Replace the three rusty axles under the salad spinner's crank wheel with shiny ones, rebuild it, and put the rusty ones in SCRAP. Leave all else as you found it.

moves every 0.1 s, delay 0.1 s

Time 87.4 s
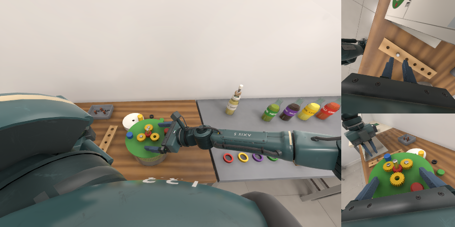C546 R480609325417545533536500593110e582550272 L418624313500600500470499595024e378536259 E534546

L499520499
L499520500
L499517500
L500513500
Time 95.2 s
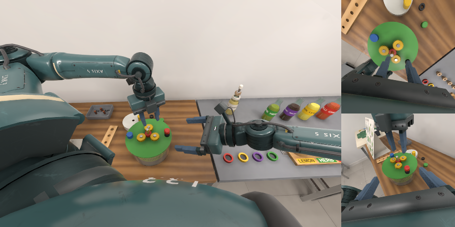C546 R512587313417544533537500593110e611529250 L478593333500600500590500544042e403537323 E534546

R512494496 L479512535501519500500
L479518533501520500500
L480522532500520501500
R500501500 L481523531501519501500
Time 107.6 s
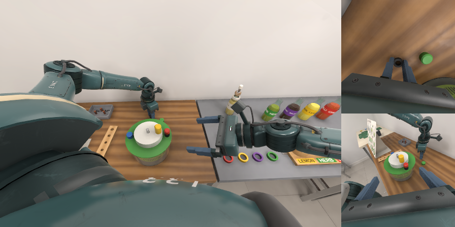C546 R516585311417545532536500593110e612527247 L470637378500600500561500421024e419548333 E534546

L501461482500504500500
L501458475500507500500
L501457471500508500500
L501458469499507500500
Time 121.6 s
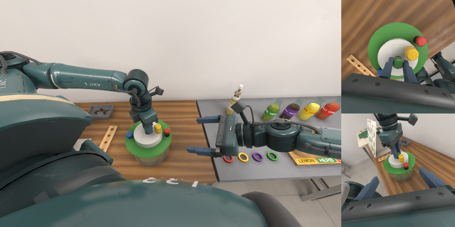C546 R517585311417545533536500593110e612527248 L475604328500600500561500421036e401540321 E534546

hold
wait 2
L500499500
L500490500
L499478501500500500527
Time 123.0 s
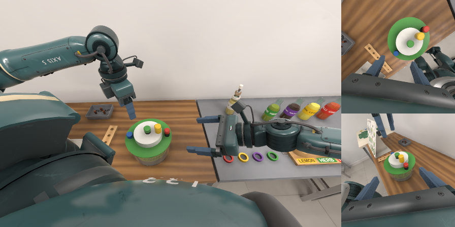C546 R517584311417545533536500593110e612527248 L458577327500600501562500421070e388538305 E534546

L491492493
hold
L500500500
hold
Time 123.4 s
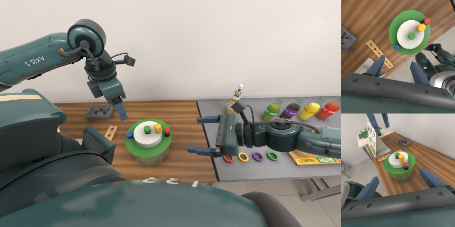C546 R517585311417545532536500593110e612527248 L456576325500600500561500421070e387539302 E534546

hold
hold
hold
hold
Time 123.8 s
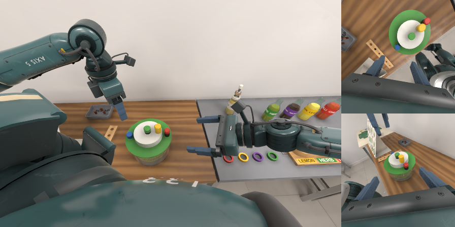C546 R516585311417545532536500593110e612527248 L456576325500600500561500421070e387539302 E534546

hold
hold
hold
hold
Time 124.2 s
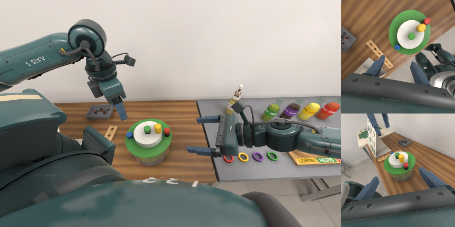C546 R516585311417545532536500593110e612527248 L456576325500600500561500421070e387539302 E534546

done
